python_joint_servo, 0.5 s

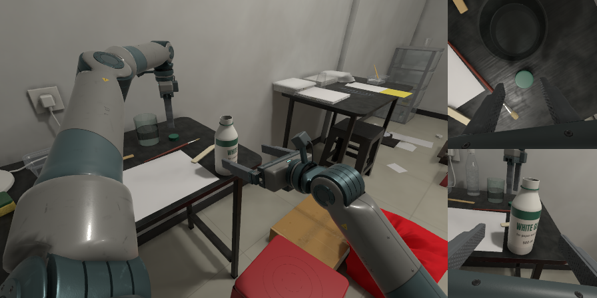R joints 58 -15 -59 92 -130 49 2, 498 434 112, 10 97 -24, 99 -10 0, 128. L joints -44 116 22 38 121 -90 -62, 483 850 81, 0 0 -100, 42 91 0, 62. Torso joints 427. Camera 112 73 437, 56 66 -50, 77 -64 0
right.servo_j([1.007, -0.261, -1.027, 1.611, -2.265, 0.854, 0.037])
right.gripper.move(0.128)
left.servo_j([-0.761, 2.025, 0.384, 0.661, 2.103, -1.573, -1.089])
left.gripper.move(0.062)
torso.move(0.427)

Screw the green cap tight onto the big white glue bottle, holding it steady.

right.servo_j([0.986, -0.288, -1.040, 1.552, -2.267, 0.790, -0.005])
left.servo_j([-0.789, 2.015, 0.391, 0.675, 2.110, -1.543, -1.082])
